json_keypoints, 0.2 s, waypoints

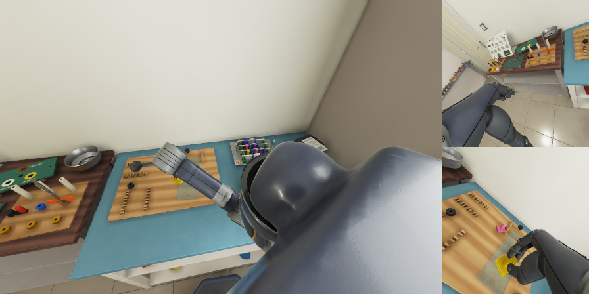R 468 -262 166, 0 0 -100, 79 -61 0, 9, tips 15 34 124, 24 57 125, 7 57 125, -9 41 58, -21 41 53. L 354 394 374, 0 0 -100, -100 0 0, 96, tips 15 12 123, 21 -106 124, 4 -106 125, -13 -107 122, -28 -104 102. Base. Head -52 44. Camera 83 -64 693, 44 -57 -70, -79 -62 0
{"right": {"points": [467.6, -261.7, 286.2, 456.5, -252.9, 166.2, 479.0, -270.5, 166.3], "thumb": [15.3, 33.7, 123.9], "index": [23.7, 57.2, 125.4], "middle": [6.6, 57.3, 125.1], "ring": [-9.4, 40.8, 58.0], "little": [-21.3, 40.6, 52.5]}, "left": {"points": [354.5, 394.7, 493.6, 296.3, 394.5, 373.8, 412.3, 394.4, 373.5], "thumb": [15.1, 12.1, 123.1], "index": [21.1, -105.7, 124.2], "middle": [4.0, -106.2, 125.3], "ring": [-12.5, -106.9, 121.6], "little": [-28.1, -104.4, 102.2]}, "base": [0.0, 0.0, 0.000], "head": [-0.906, 0.769]}

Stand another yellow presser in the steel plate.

{"right": {"points": [457.9, -311.5, 287.4, 449.7, -305.8, 167.4, 466.0, -317.4, 167.4], "thumb": [16.3, 44.1, 120.9], "index": [22.7, 51.7, 123.3], "middle": [6.0, 51.8, 123.1], "ring": [-9.5, 41.3, 57.1], "little": [-21.1, 41.0, 51.8]}, "left": {"points": [354.4, 394.8, 493.5, 296.3, 394.7, 373.6, 412.3, 394.6, 373.4]}, "base": [-0.1, 0.1, 0.000]}
